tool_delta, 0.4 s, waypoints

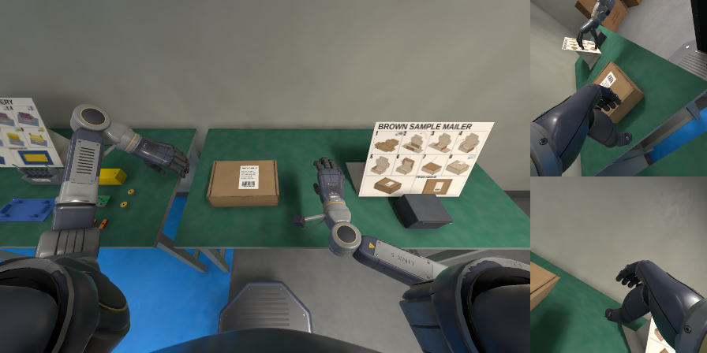R 176 475 368, 1 64 77, 1 -77 64, 60, tips 15 9 125, 21 84 126, 4 84 125, -13 85 121, -27 87 109. L -315 472 375, 2 99 15, -99 0 12, 61, tips 15 -9 125, 21 -84 125, 4 -84 125, -12 -85 122, -28 -87 109. Base. Head 0 53. Camera 646, 0 80 61, 100 0 0

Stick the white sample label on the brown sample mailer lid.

R500501498500500500501t500500500i500500500m500500500r500500500l500499500 L500502501500500500501t500500500i500500500m500500500r500500500l500501500 B500500500 E499500
